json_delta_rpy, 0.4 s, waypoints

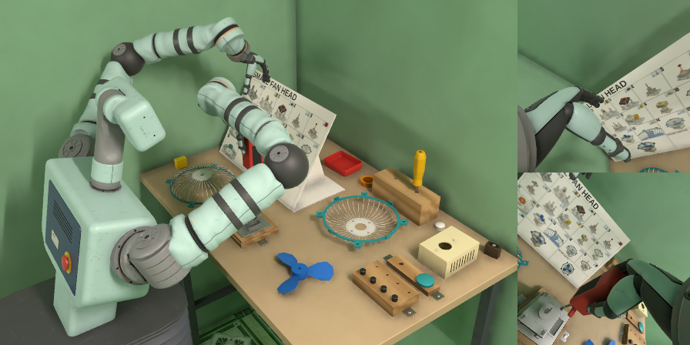R 492 23 247, -1 1 -100, 100 0 -1, 36, tips 13 14 105, 19 63 105, 5 63 105. L 631 220 312, 0 0 -100, -94 -34 0, 81, tips 13 10 103, 18 -89 104, 3 -90 105. Base. Camera -168 -1111 1006, 43 73 -54, 84 -54 -5

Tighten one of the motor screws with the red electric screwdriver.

{"right": {"position": {"x": 0.6, "y": -0.1, "z": -2.5}, "rotation": {"roll": -0.1, "pitch": -0.2, "yaw": 0.0}, "grip": 0.26, "thumb": {"thumb_x": 3.0, "thumb_y": 32.1, "thumb_z": -10.1}, "index": {"index_x": -1.2, "index_y": -14.6, "index_z": -3.6}, "middle": {"middle_x": -0.4, "middle_y": -15.5, "middle_z": -5.6}}, "left": {"position": {"x": 0.5, "y": 0.1, "z": 0.1}}}
